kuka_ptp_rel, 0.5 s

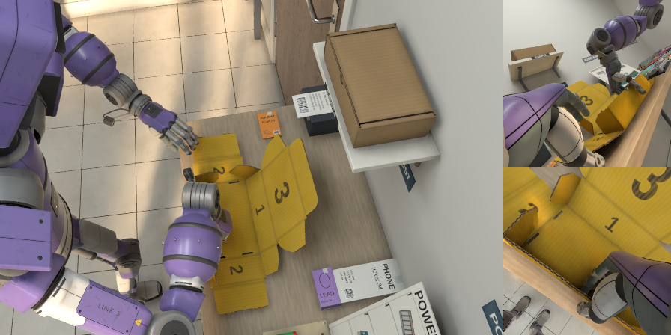R joints 63 30 -76 109 50 -91 71, 334 -39 32, -54 -2 -84, 84 4 -54, 11, tips 16 36 124, 21 61 125, 4 62 125, -13 59 122. L joints -12 75 -28 119 41 24 1, 311 187 74, 46 -47 -75, -52 54 -66, 65, tips 15 -7 124, 21 -87 125, 4 -87 126, -12 -88 122. Torso joints 511. Base. Camera 392 -522 1214, 7 47 -88, 98 -18 -2

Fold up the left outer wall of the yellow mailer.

R: PTP_REL {A1 -2.54, A2 -0.19, A3 -2.11, A4 1.63, A5 -6.84, A6 1.78, A7 3.99}
R: GRIP(13.3)
R: SET_thumb({thumb_x -1.2, thumb_y -2.0, thumb_z 0.2})
R: SET_index({index_x 0.4, index_y 2.7, index_z 1.0})
R: SET_middle({middle_x 0.0, middle_y 1.1, middle_z -0.2})
L: PTP_REL {A1 -0.14, A2 -2.42, A3 -1.00, A4 -2.09, A5 -1.49, A6 3.44, A7 -0.53}
L: GRIP(65.3)
